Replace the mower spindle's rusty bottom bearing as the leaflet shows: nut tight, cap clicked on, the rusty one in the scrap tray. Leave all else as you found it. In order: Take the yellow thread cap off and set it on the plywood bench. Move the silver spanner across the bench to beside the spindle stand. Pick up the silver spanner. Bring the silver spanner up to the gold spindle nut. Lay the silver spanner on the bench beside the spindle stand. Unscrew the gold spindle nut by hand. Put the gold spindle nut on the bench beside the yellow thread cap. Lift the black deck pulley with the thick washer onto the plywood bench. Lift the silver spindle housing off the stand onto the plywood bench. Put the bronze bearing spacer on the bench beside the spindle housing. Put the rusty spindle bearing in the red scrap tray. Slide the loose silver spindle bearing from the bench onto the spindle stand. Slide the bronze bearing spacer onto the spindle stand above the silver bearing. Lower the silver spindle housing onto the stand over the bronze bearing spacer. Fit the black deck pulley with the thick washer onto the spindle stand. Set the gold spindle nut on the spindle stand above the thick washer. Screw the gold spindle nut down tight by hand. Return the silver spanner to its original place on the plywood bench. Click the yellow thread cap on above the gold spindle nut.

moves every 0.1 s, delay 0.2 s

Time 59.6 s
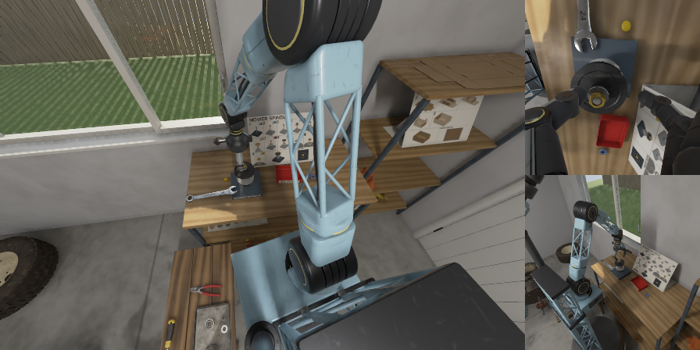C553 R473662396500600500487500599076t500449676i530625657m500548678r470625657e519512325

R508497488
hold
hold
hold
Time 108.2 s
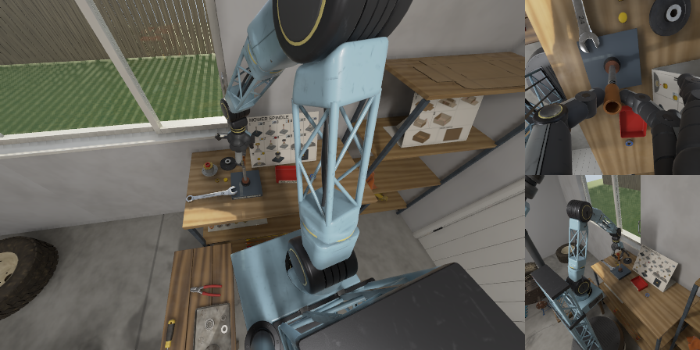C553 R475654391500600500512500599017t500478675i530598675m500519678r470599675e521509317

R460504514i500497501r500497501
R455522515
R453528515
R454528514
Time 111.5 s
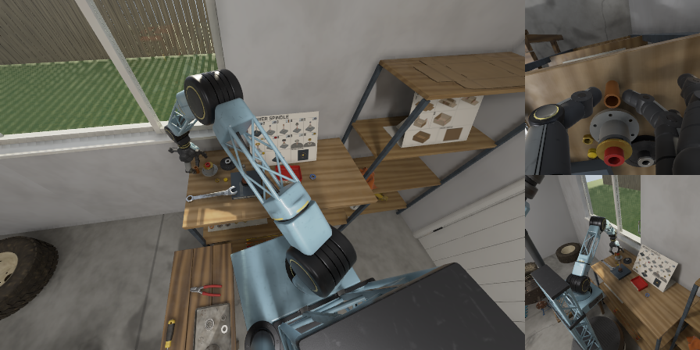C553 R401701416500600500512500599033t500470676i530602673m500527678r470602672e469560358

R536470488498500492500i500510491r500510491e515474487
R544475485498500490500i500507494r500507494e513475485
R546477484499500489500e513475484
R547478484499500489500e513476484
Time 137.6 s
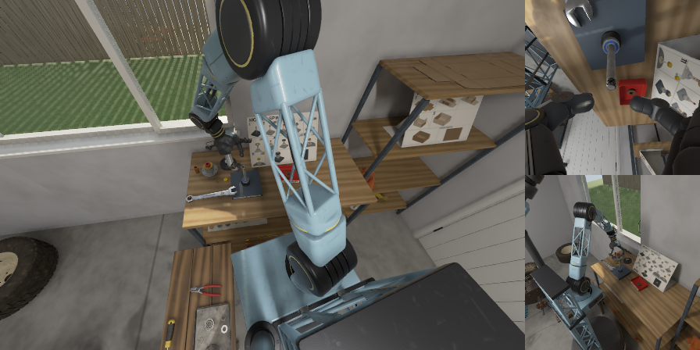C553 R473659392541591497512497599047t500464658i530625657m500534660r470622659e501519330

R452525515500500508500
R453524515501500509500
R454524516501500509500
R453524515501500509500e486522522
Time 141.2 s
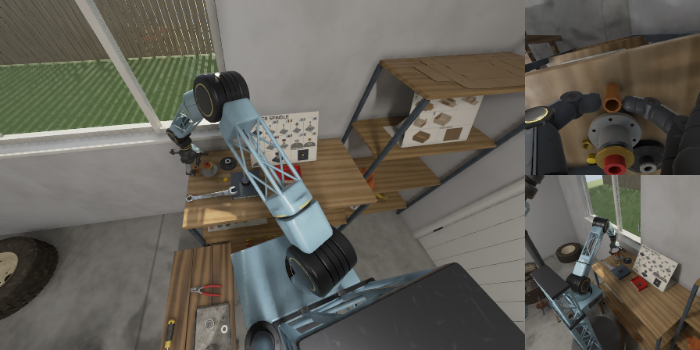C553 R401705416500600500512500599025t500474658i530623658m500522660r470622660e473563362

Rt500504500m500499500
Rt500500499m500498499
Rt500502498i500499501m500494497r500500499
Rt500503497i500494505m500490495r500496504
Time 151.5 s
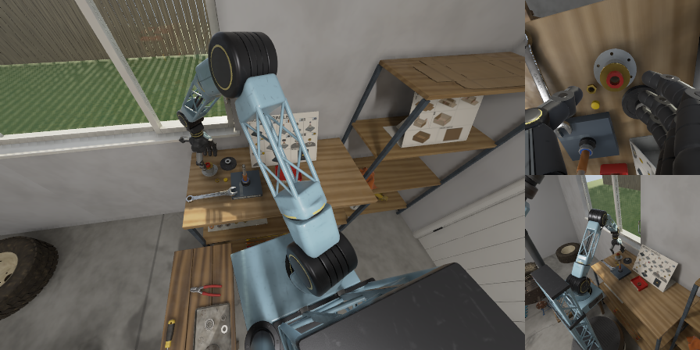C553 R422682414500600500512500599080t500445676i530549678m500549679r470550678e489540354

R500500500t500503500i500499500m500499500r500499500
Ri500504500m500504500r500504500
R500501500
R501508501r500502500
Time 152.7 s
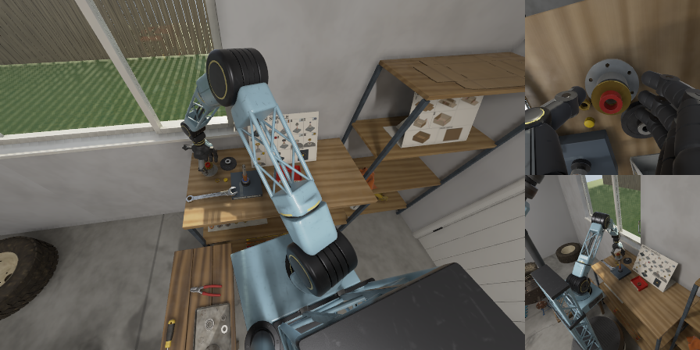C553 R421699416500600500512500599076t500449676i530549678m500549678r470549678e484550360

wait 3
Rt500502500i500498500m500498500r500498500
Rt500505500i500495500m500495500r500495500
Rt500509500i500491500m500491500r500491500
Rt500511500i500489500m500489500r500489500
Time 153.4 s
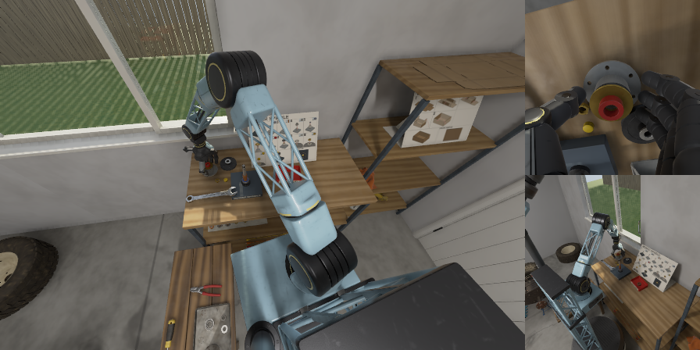C553 R421700416500600501512500599076t500449676i530548678m500549678r470548678e484551361

Rt500512500i500488500m500488500r500488500
Rt500512500i500488500m500488500r500488500
Rt500512500i500488500m500488500r500488500
Rt500500499i500488500m500501500r500488500
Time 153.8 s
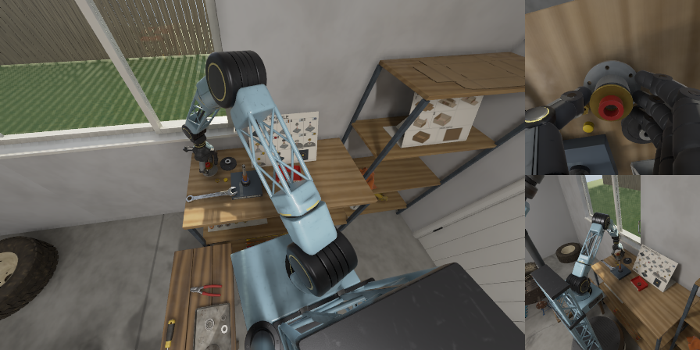C553 R421700416500600501512499599055t500459676i530538678m500538678r470537678e484551361

Rt500499499i500489500r500489500
Ri500489500r500489500
Rt500510498i500500499m500494499r500500499
Rt500517496i500499498m500490498r500499498
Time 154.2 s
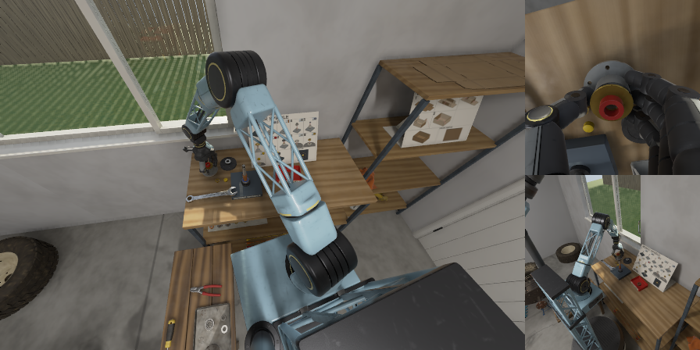C553 R421700416500600501512499599050t500462676i530524678m500536679r470523678e484551361

Rt500520495i500499498m500488498r500499498
Ri500496498
Ri500495499m500485497r500496499
R500499500t500516496m500484497
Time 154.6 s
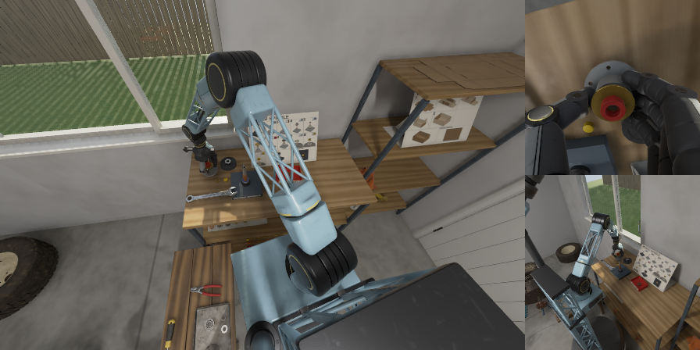C553 R421700416500600501512499599047t500466675i530521677m500536679r470520677e484551361

R500498500i500495498m500483496
R500496500t500517495i500495498
R500494500t500518495i500494498r500496499
R500491500m500482496
R500488500
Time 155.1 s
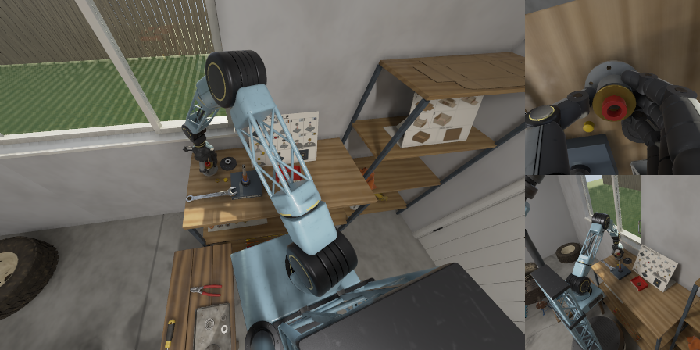C553 R421700416500600501512499599046t500467675i530520677m500537679r470519677e484550360

R501482500
R501473500
R503463499
R507458497
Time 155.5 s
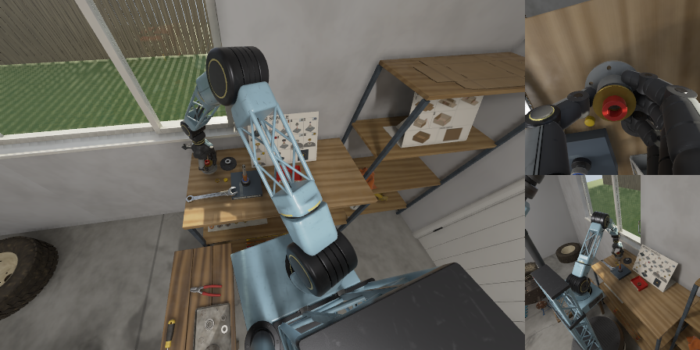C553 R421693416500600501512499599046t500467675i530520677m500537679r470520677e486546358

R518457492
R529459488
R536461484
R538463483499500499500
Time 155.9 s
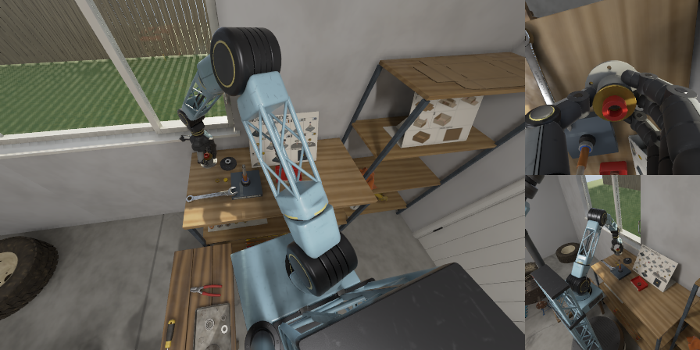C553 R426678413500600501512499599046t500467675i530520677m500537679r470520677e491538353

R540465483e533471475
R541466482i500495499r500495498
R544469481
R545472480
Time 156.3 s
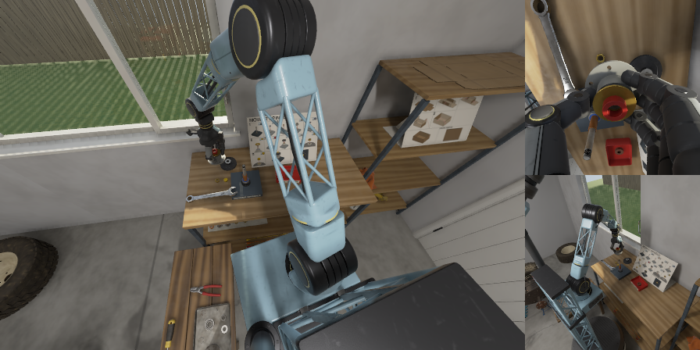C553 R442663407500600501512499599046t500467675i530520677m500537679r470520677e504525342

R546476480
R547478480
R547480480
R544484481
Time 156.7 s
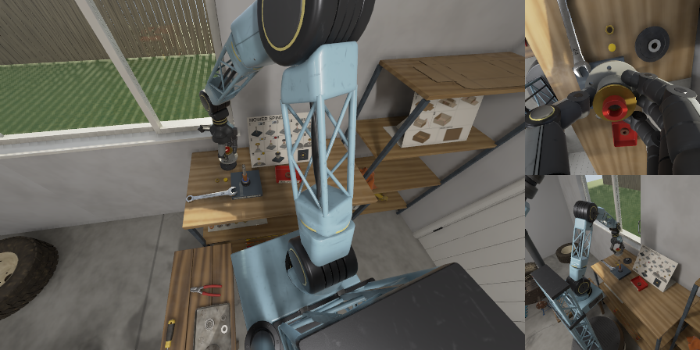C553 R462652397499600501512499599046t500467675i530520677m500537679r470519677e519512325

R531495486
R517506492
R506508498
R502502500
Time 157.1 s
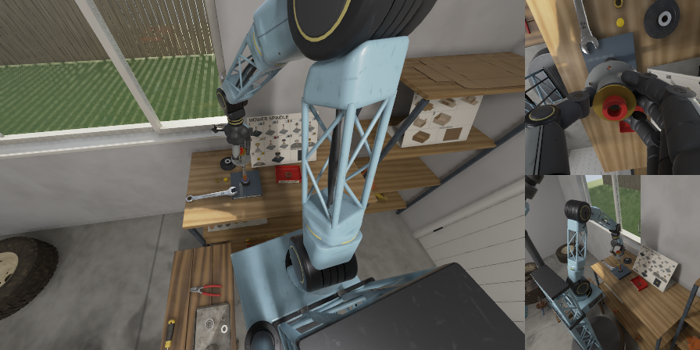C553 R476650391500600500512500599046t500467675i530520677m500537679r470519677e525508316

hold
hold
R500502498501500499500
R500505496503500499500
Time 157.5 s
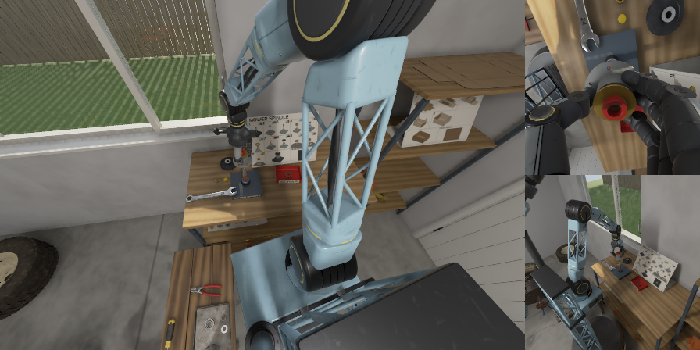C553 R476650391500600500512500599046t500467675i530520677m500537679r470519677e525508316

R500508496
R500508498i500496499m500481495r500496499
R501510500
R500511500
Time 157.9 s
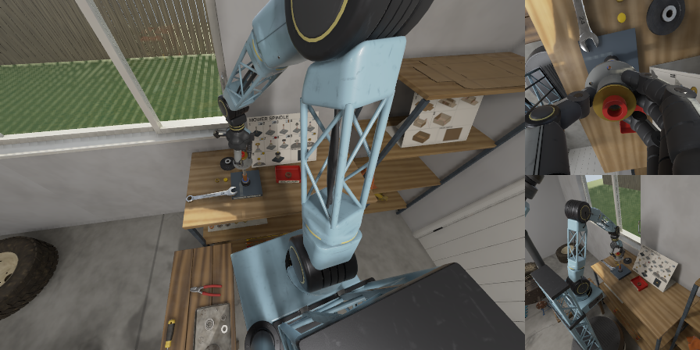C553 R476654390501600503512497599046t500467675i530520677m500537679r470519677e524508317

R500512499
R500514500
R501517500
R500520500
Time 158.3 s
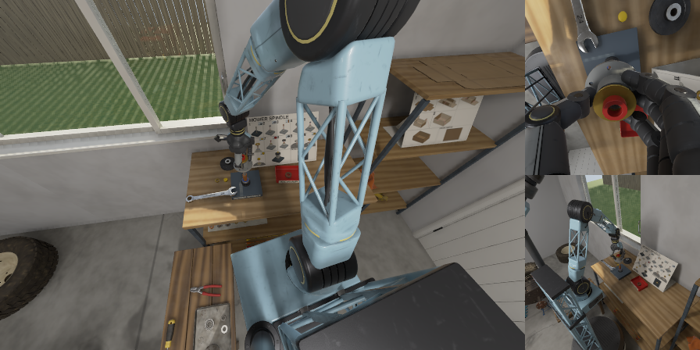C553 R476659390501600502512498599046t500467675i530520677m500537679r470519677e523509319

R500518500
R500514500
R500512499
R500512499
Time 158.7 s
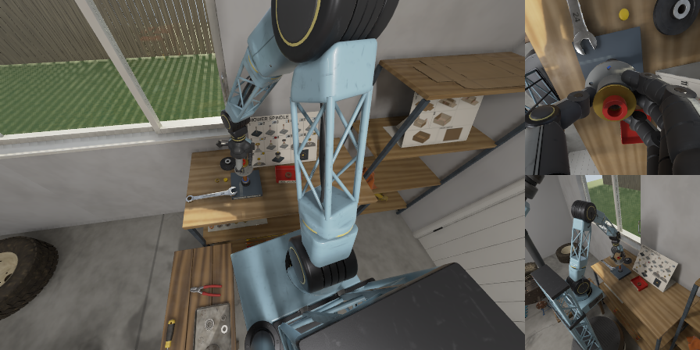C553 R476667390501600502512498599046t500467675i530520677m500537679r470519677e521512325

R500514500
R501516500
R500520499
R500523499
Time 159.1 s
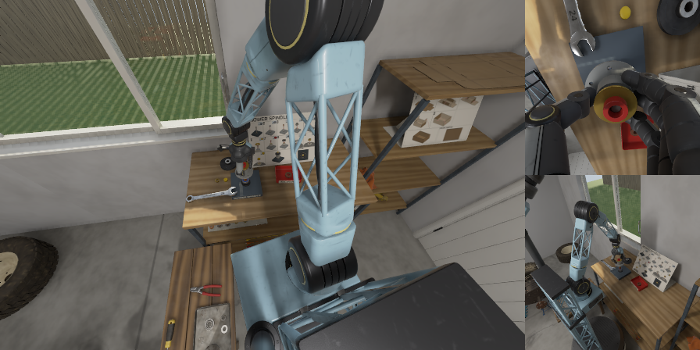C553 R476674390501600502512498599046t500467675i530520677m500537679r470519677e518514330

R500520500
R500515500
R500511500
R500510500
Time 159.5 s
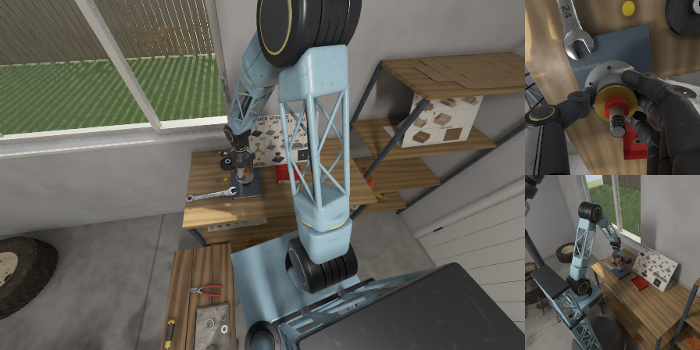C553 R476683390501600502512498599046t500467675i530520677m500537679r470519677e515518336

hold
hold
R500498499
hold
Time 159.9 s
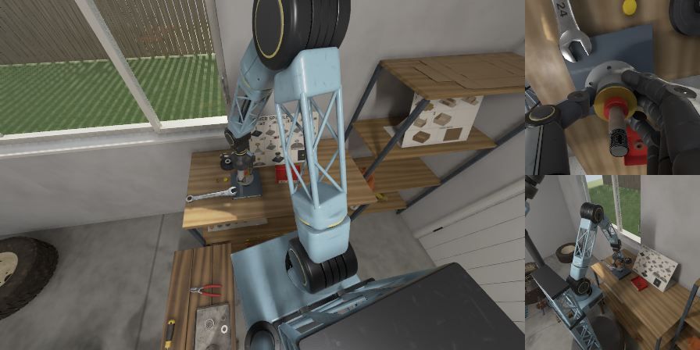C553 R476686390501600503512497599046t500467675i530520677m500537679r470519677e514520338

R500500500t500513497i500497499m500485496r500497499
R500500500500499500500t500504499i500499500m500495499r500499500
Rt500499500i500501500m500501500r500501500
hold
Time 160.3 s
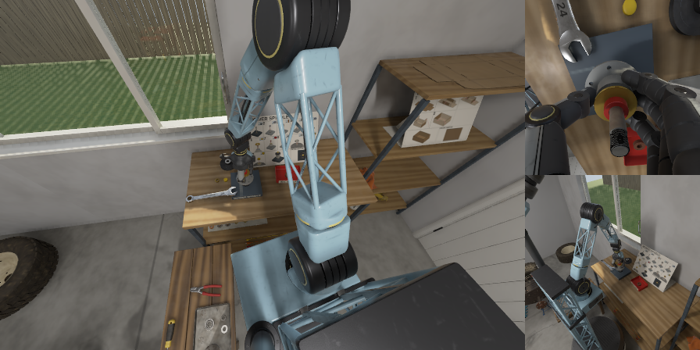C553 R476686390501600503512497599047t500467676i530520677m500537679r470519677e513520338

Ri500501500m500501500r500501500
Rt500499500i500502500m500501500r500501500
Rt500497500i500504500m500503500r500503500
Rt500493500i500511500m500506500r500511500
R500498500t500489500i500519500m500508499r500520500
R496493502t500488500i500519500m500509499r500522500
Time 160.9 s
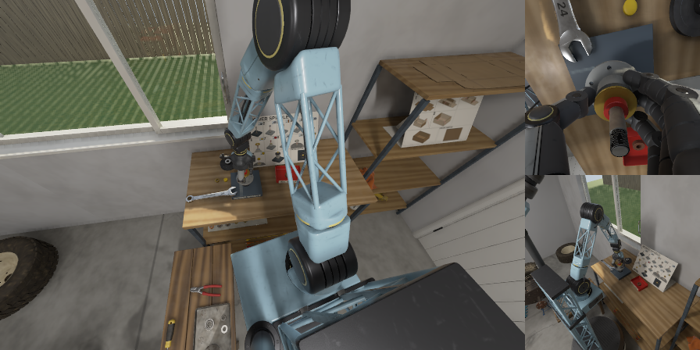C553 R476686390501600503512497599052t500465676i530523677m500540679r470522677e514520338

R491489505t500488500i500516500m500510499r500518500
R478495512t500488500i500513500m500511500r500513501
R467505519499501500500t500488500i500512501m500511500r500511501e487515518
R459511524t500487500i500512500m500512500r500511500e482521525
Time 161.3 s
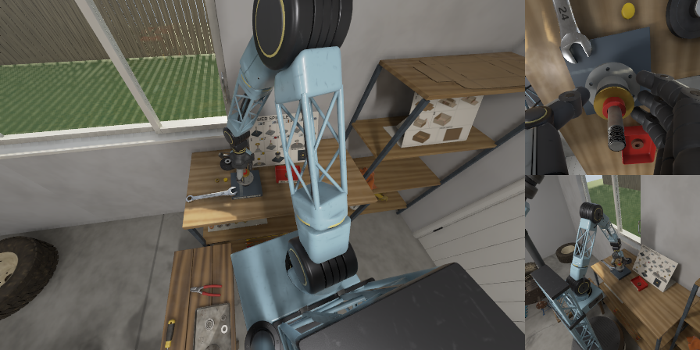C553 R475683391501600503512497599073t500453676i530543678m500549678r470543677e514519337

R460512527t500487500i500512500m500512500r500512500e480522525
R464511531500500501500t500487500i500512500m500512500r500512500e480523525
R469512537t500488500i500512500m500511500r500512500
R477512542500500501500t500489500i500510500m500509500r500510500
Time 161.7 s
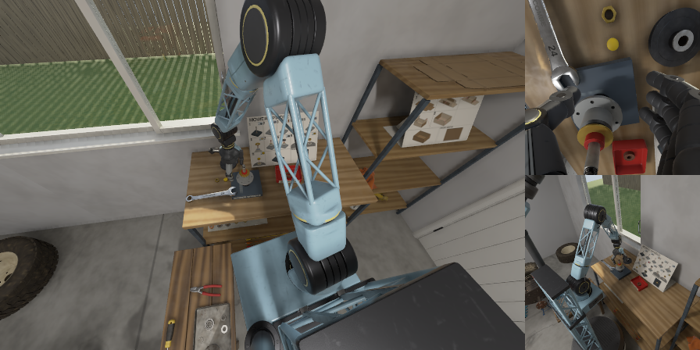C553 R458687402501600501512498599104t500437676i530559678m500565678r470559678e504529349

R484511545500500501500t500494500m500505500
R490510546500500501500t500498500m500501500
R493509543m500499500
R495507534m500498500
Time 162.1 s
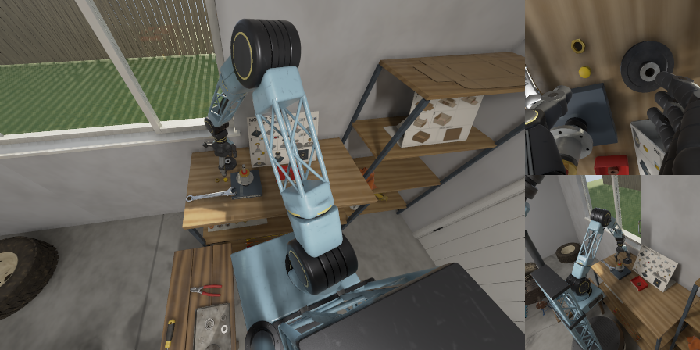C553 R449691417501600500512500599124t500427676i530569678m500575678r470569678e501538357

R496505524m500497500
R498503512500500500500
R500501504m500497500
hold
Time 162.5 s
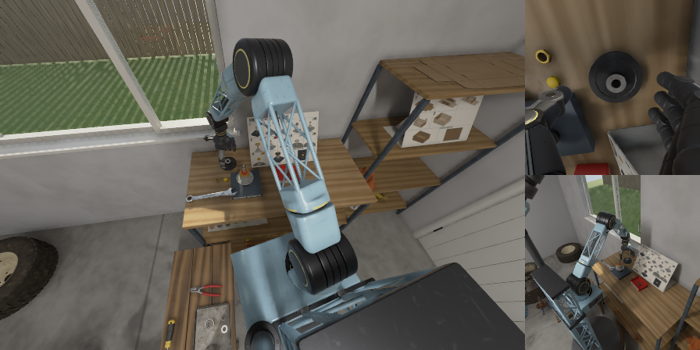C553 R446694432500600500512500599122t500427676i530570678m500573678r470570678e499547366

hold
hold
R499510499
R499520498501500501500
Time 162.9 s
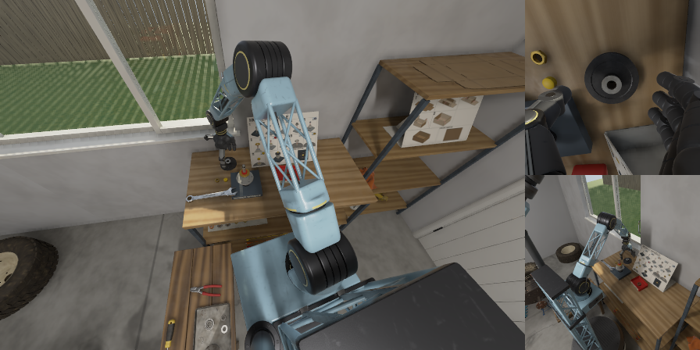C553 R447695432500600500512500599120t500427676i530570678m500571678r470570678e499547366

R499528499
R500526500
R500521499
R499514499
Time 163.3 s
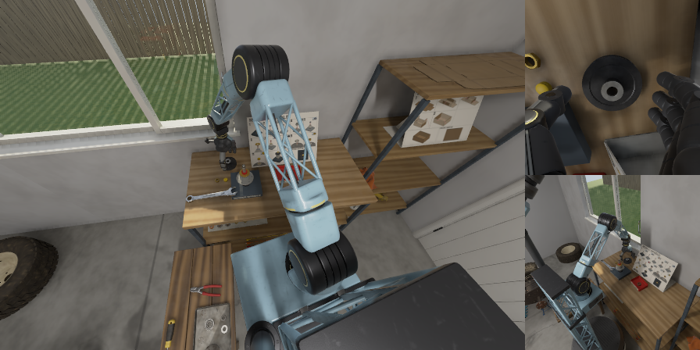C553 R446703432500600500512500599120t500427676i530570678m500571678r470570678e497552369

R500507499
hold
hold
R500500500
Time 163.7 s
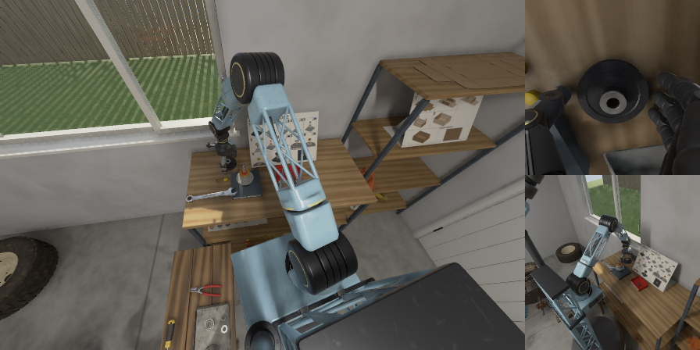C553 R446708432500600500512500599120t500427676i530570678m500571678r470570678e496554370

Rt500501500i500499500m500499500r500499500
Rt500505500i500495500m500496500r500495500
Rt500508500i500492500m500492500r500492500
Rt500511500i500489500m500490500r500489500
Ri500489500m500489500r500489500
Rt500507500i500488500m500489500r500488500
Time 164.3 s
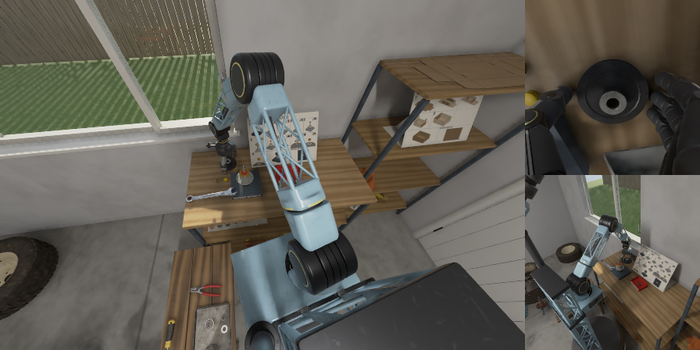C553 R446708432500600501512499599113t500430676i530566678m500567678r470566678e496554370

Rt500506500i500488500m500496500r500488500
Rt500499500i500488500m500502500r500488500
Rt500494500i500495500m500502500r500488500
Rt500503500i500498500m500497500r500499500
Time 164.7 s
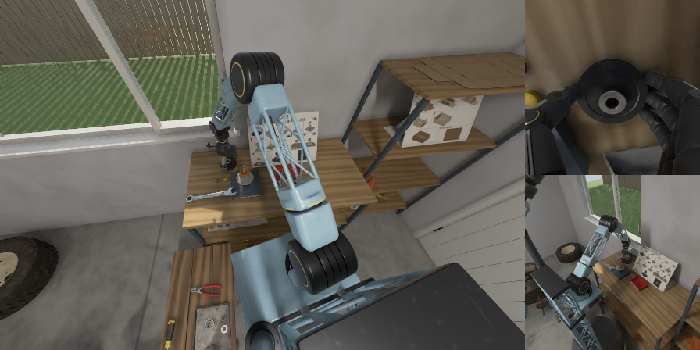C553 R446708432500600501512499599098t500438676i530552678m500559678r470552678e496554370

Rt500516500i500495500m500492500r500496500
Rt500526499i500489499m500487500r500491499
Rt500526498i500486498m500487499r500487498
Rt500527498i500483498m500484499r500483498
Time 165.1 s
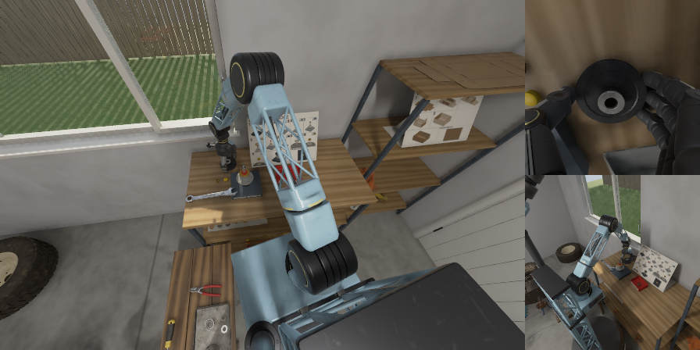C553 R446708432500600501512499599098t500437676i530550678m500558678r470550678e496554370

hold
R500499500
R500498500
R500496500
R500494500
R500491500e505496499
R500489500e505495499
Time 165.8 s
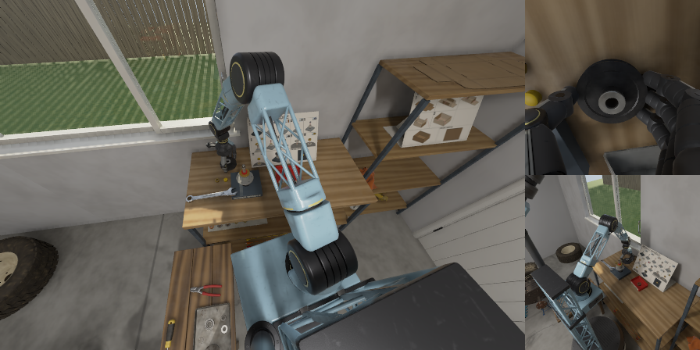C553 R446708432500600501512499599095t500439676i530550678m500557678r470549678e496554370

R500491500e503496499
R500493500e501498499
R500495500e500500500
hold
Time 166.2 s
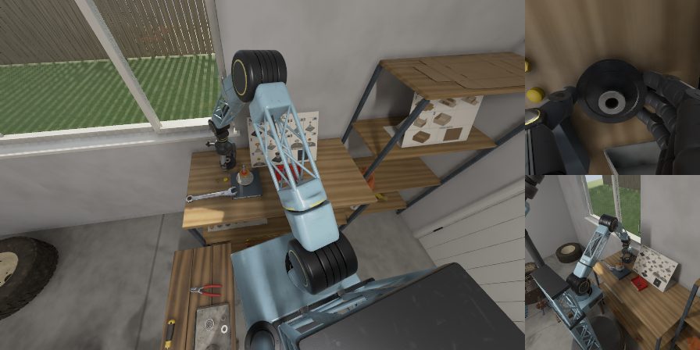C553 R446705432500600500512500599095t500439676i530550678m500557678r470549678e497553369

hold
hold
R500486500
R501473499
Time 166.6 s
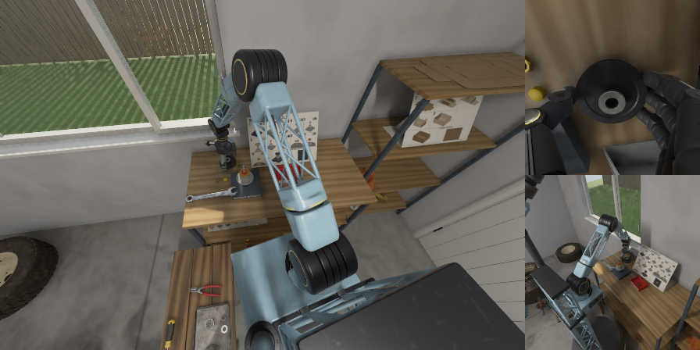C553 R446705432500600500512500599095t500439676i530550678m500557678r470549678e497552369

R504459494
R509454488
R515450481
R519450475
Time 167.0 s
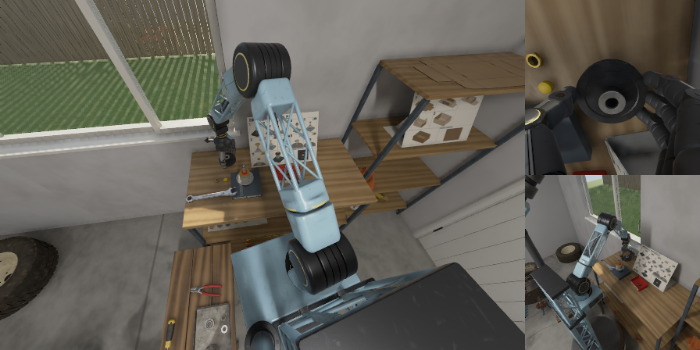C553 R447694430499600501512499599095t500439676i530550678m500557678r470549678e501543363

R521451472499500499500
R521452472
R522455470
R525458467e525469462
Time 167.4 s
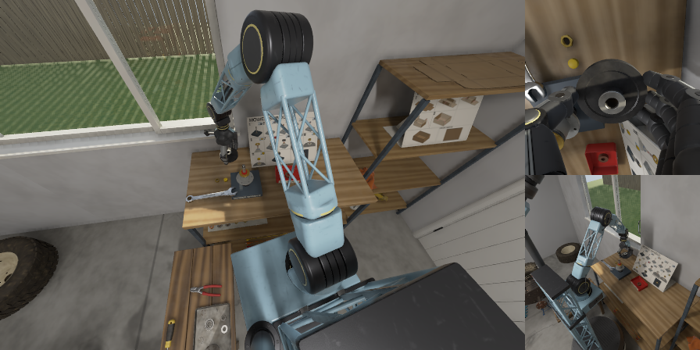C553 R455674421500600501512499599095t500439676i530550678m500557678r470549678e509528349

R528465463
R531473459
R532481457
R531488459
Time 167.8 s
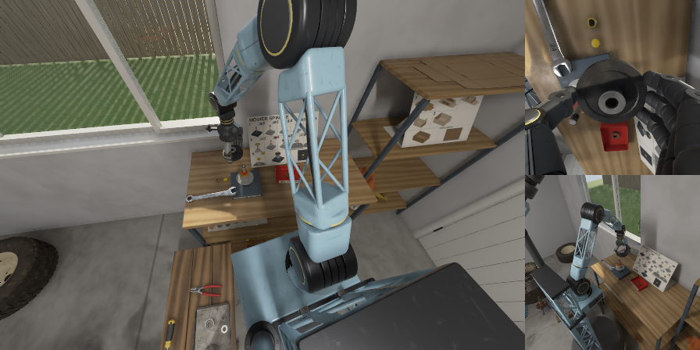C553 R465659407500600501512499599095t500439676i530550678m500557678r470549678e519515331

R523499470
R513508483
R505508494
hold
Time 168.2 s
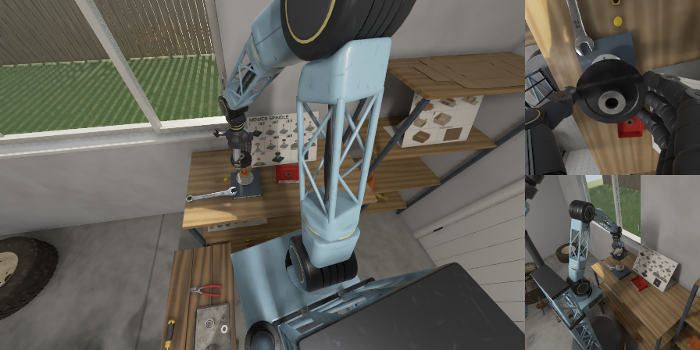C553 R476657392500600501512499599095t500439676i530550678m500557678r470549678e524510321

hold
hold
R499501499500500499500
R499504499501500499500
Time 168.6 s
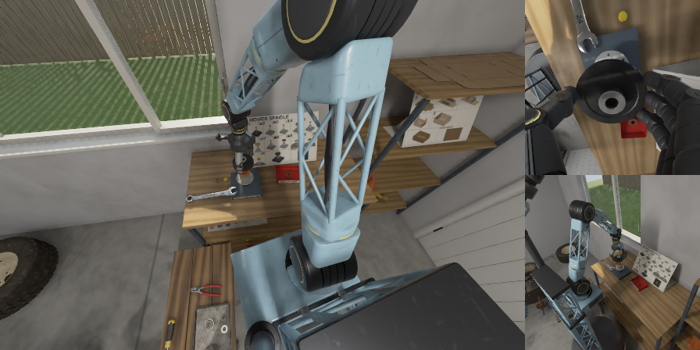C553 R477658391500600500512500599095t500439676i530550678m500557678r470549678e524510321

R500507499
R501507500
R500508500
R500508500
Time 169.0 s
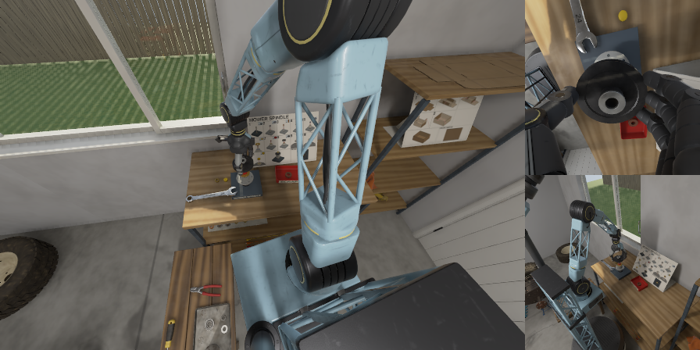C553 R477661391501600501512499599095t500439676i530550678m500557678r470549678e523510323

R500508500
R500507500
R500504499
R500500499
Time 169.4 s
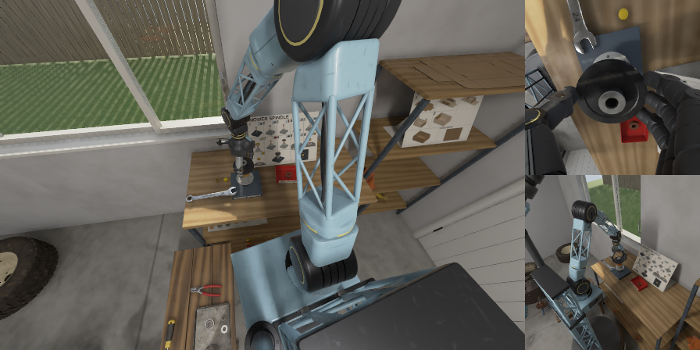C553 R477666391501600501512499599095t500439676i530550678m500557678r470549678e521512326

hold
hold
R500507499
R500515499
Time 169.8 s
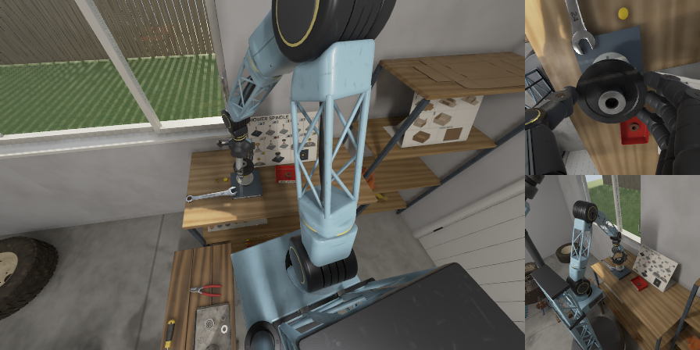C553 R477667391501600501512499599095t500439676i530550678m500557678r470549678e521512326

R500517499
R499511499
R499504499
hold
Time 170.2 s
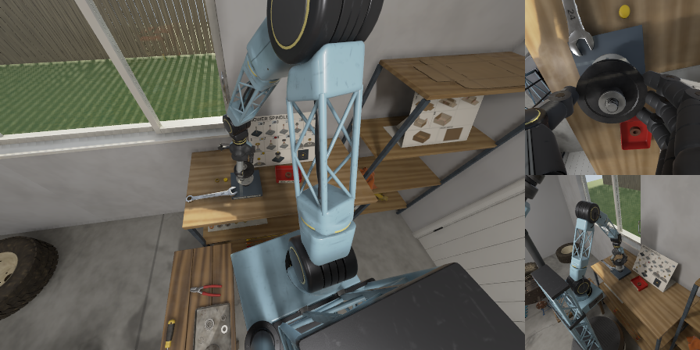C553 R477673391501600501512499599095t500439676i530550678m500557678r470549678e519514330

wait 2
R500500499t500524499i500489500m500487500r500489500
Rt500506503i500505502m500498503r500505502
Rt500487504i500544497m500510503r500539500
Rt500474502i500565485m500527501r500559489
